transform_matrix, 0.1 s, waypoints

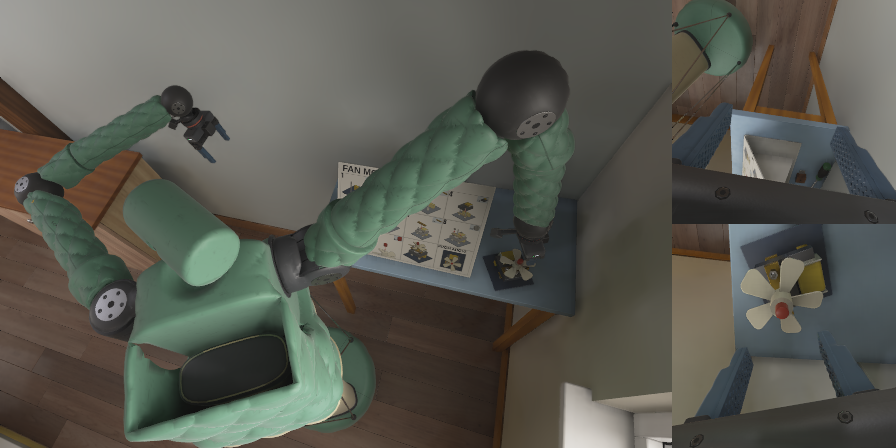R 23 -821 217, -4 -21 -98, 98 -19 0, 60. L 621 9 383, -12 -17 -98, 82 -58 0, 90. Base. Camera -312 -313 1296, 49 1 -87, -24 -96 -15
right matrix: 0.190 0.981 -0.040 0.023 0.958 -0.194 -0.209 -0.821 -0.212 0.001 -0.977 0.217; gripper: 0.060
left matrix: 0.565 0.817 -0.117 0.621 0.799 -0.576 -0.170 0.009 -0.207 0.003 -0.978 0.383; gripper: 0.090
base: 0.000 0.000 0.000

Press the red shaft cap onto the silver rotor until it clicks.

right matrix: 0.185 0.982 -0.041 0.024 0.960 -0.189 -0.204 -0.822 -0.208 -0.002 -0.978 0.221
left matrix: 0.558 0.822 -0.116 0.622 0.804 -0.570 -0.169 0.009 -0.205 0.001 -0.979 0.383
base: 0.000 0.000 -0.001
